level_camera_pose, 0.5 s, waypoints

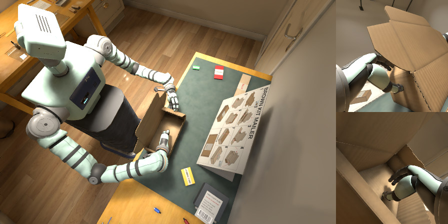R -74 860 239, 8 94 32, 22 -33 92, 29, tips 13 19 105, 18 61 105, 4 60 105. L -29 802 388, 6 49 -87, -38 82 43, 51, tips 11 -7 104, 18 -71 105, 4 -70 105. Base. Camera 1734, -7 91 42, 100 7 0
R482715310508594532522467592029t500500500i500500500m500500500 L493701347506549413462582543051t500500500i500500500m500500500 B500500500

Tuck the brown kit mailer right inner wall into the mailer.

R482718310508594533522466591042t499487501m500501500 L489702344487571431509570570036t503495501i500502500m500501500
